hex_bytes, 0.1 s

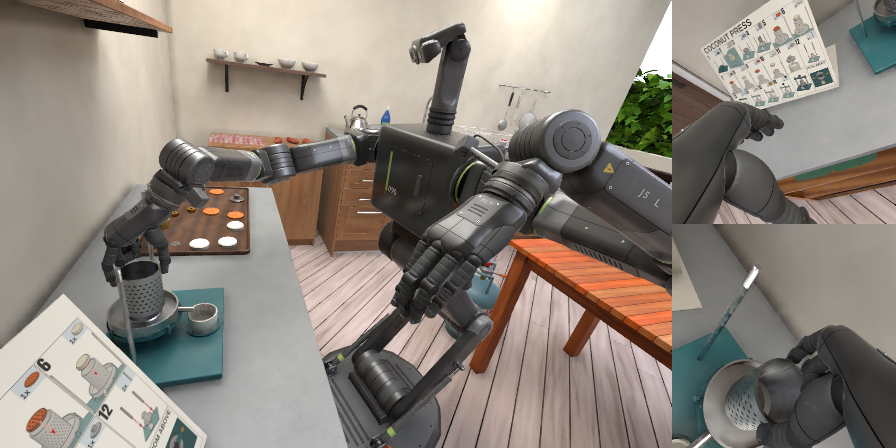R -317 378 499, 0 100 1, -76 1 -65, 43, tips 15 6 124, 15 84 125, 6 45 63, -10 42 56, -22 42 51. L 162 241 346, 0 100 0, 87 0 49, 96, tips 15 12 123, 21 -106 124, 4 -106 125, -13 -107 122, -28 -104 102. Base. Camera 535, 5 42 91, 99 -13 0

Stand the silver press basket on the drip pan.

801804812800800800B5D800800800800800800800800800800800800800800800800800800800800800000800800800800800800800800800800800800800800800800800800
